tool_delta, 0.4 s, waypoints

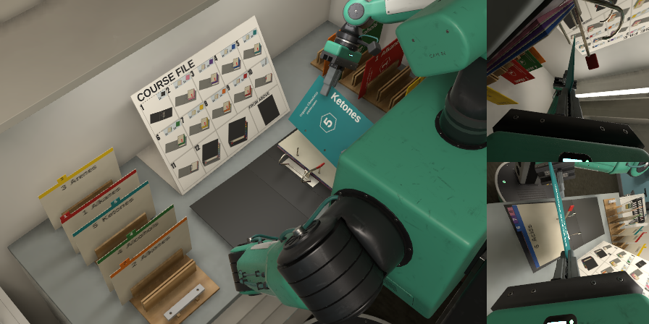R 214 1058 1039, -36 75 -56, -64 -64 -44, 2. L 260 1121 880, -30 -32 90, -64 -64 -43, 3. Base. Camera 2086, 0 79 61, 100 0 0

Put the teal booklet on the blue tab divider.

R501501501500500500498 L500500506500500500497 B500500500
